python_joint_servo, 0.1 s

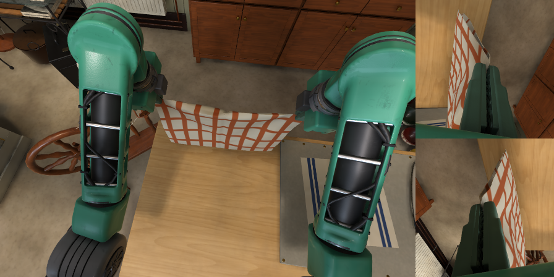R joints -6 -10 80 57 58 -147 -26, 518 -185 1157, 24 0 -97, -97 -1 -24, 2. L joints -7 -4 65 70 68 -160 -13, 512 178 1158, 25 0 -97, 97 1 25, 2. Torso joints 398. Base. Camera 255 8 1595, 36 5 -93, 15 -99 0
right.servo_j([-0.108, -0.180, 1.390, 0.993, 1.011, -2.565, -0.449])
right.gripper.move(0.002)
left.servo_j([-0.130, -0.071, 1.131, 1.228, 1.193, -2.793, -0.220])
left.gripper.move(0.002)
torso.move(0.398)
base.move(0.000, 0.000, 0.000)

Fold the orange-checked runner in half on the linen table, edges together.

right.servo_j([-0.110, -0.220, 1.396, 1.032, 1.005, -2.557, -0.453])
right.gripper.move(0.000)
left.servo_j([-0.131, -0.102, 1.143, 1.249, 1.194, -2.795, -0.217])
left.gripper.move(0.000)
